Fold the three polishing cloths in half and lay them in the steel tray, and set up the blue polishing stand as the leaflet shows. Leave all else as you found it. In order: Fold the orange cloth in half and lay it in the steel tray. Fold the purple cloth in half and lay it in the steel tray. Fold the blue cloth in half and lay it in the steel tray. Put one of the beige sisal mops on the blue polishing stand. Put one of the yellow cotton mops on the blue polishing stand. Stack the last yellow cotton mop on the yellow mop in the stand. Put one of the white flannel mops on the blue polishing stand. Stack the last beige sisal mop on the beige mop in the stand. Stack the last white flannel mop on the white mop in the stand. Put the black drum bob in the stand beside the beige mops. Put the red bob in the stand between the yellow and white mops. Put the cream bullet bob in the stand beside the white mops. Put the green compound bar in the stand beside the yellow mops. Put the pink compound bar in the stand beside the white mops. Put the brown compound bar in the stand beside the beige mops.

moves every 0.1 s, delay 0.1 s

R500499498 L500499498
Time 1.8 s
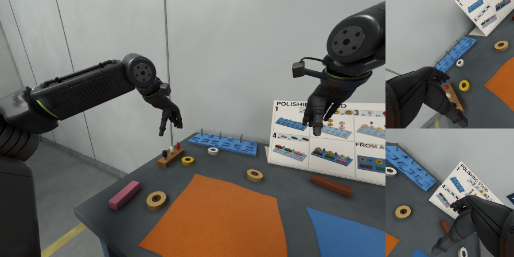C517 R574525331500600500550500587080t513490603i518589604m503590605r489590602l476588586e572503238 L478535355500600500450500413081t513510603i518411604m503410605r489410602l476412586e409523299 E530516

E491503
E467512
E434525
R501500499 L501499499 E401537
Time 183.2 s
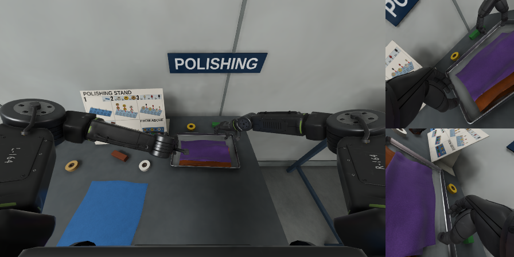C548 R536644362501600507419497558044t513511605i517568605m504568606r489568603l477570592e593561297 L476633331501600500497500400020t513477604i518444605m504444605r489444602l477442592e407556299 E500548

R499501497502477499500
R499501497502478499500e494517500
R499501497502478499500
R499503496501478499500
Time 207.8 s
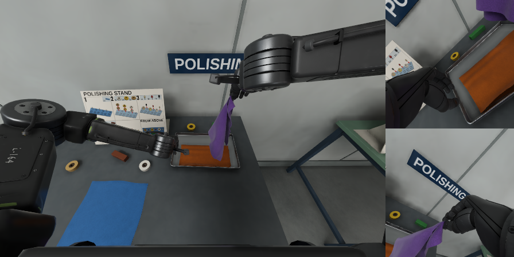C548 R529560337501597526523474594000t512533605i519543606m502540606r489538602l477539592e594509277 L476633332501600500497500400020t513477604i518444605m504444605r489444602l477442592e407556299 E500548

hold
R500499499
hold
hold
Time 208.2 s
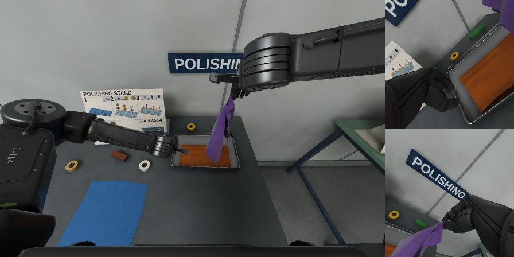C548 R530560337501597526523474594000t512533605i519543606m502540606r489538602l477539592e594508277 L476633332501600500497500400020t513477604i518444605m504444605r489444602l477442592e407556299 E500548

hold
hold
hold
hold
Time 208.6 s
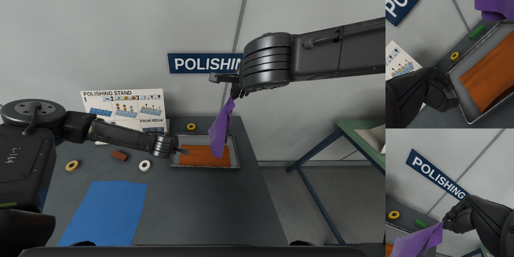C548 R529560337501597526523474594000t512533605i519543606m502540606r489538602l477539592e594508277 L476633332501600500497500400020t513477604i518444605m504444605r489444602l477442592e407556299 E500548

hold
hold
hold
hold
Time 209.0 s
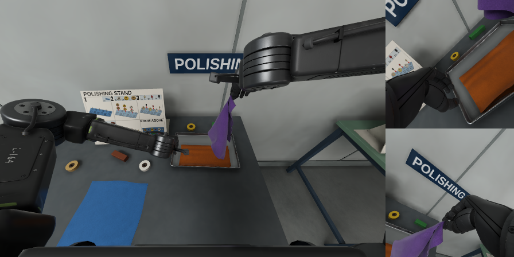C548 R529560337501597526523474594000t512533605i519543606m502540606r489538602l477539592e594508277 L476633332501600500497500400020t513477604i518444605m504444605r489444602l477442592e407556299 E500548

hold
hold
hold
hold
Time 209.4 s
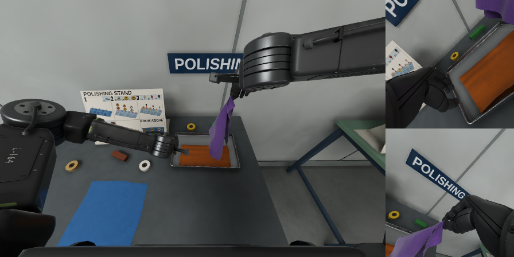C548 R529560337501597526523474594000t512533605i519543606m502540606r489538602l477539592e594508277 L476633332501600500497500400020t513477604i518444605m504444605r489444602l477442592e407556299 E500548

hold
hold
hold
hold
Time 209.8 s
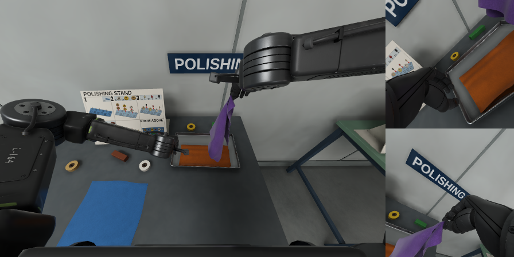C548 R529560337501597526523474594000t512533605i519543606m502540606r489538602l477539592e594508277 L476633332501600500497500400020t513477604i518444605m504444605r489444602l477442592e407556299 E500548

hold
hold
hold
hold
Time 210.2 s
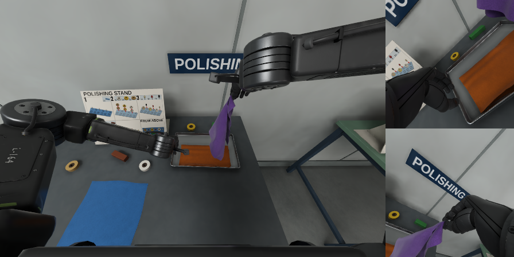C548 R529560337501597526523474594000t512533605i519543606m502540606r489538602l477539592e594508277 L476633332501600500497500400020t513477604i518444605m504444605r489444602l477442592e407556299 E500548

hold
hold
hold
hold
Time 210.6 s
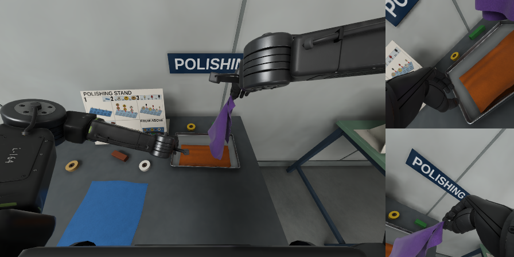C548 R529560337501597526523474594000t512533605i519543606m502540606r489538602l477539592e594508277 L476633332501600500497500400020t513477604i518444605m504444605r489444602l477442592e407556299 E500548

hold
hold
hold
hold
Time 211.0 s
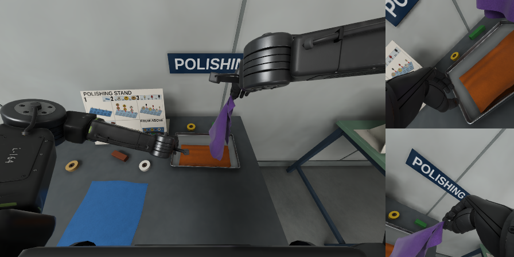C548 R529560337501597526523474594000t512533605i519543606m502540606r489538602l477539592e594508277 L476633332501600500497500400020t513477604i518444605m504444605r489444602l477442592e407556299 E500548

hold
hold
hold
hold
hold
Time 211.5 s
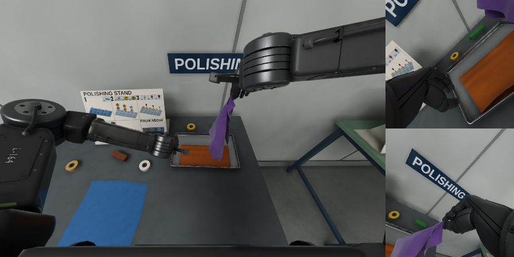C548 R529560337501597526523474594000t512533605i519543606m502540606r489538602l477539592e594508277 L476633332501600500497500400020t513477604i518444605m504444605r489444602l477442592e407556299 E500548

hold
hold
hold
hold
